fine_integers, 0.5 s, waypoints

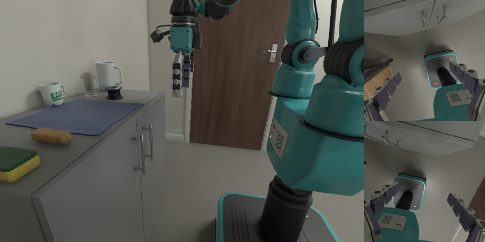R 476 -146 929, 0 0 -100, 0 -100 0, 116. L 447 177 923, 0 0 -100, 0 -100 0, 116. Camera 354 693 1044, 16 -91 -37, -98 -18 3
47646,-14554,92914,31410,-5,-27,11600,44746,17722,92293,31413,1,-31,11600

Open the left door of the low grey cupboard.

47605,-14543,88216,31406,-5,-5,11598,44716,17700,87596,31418,-1,-9,11600
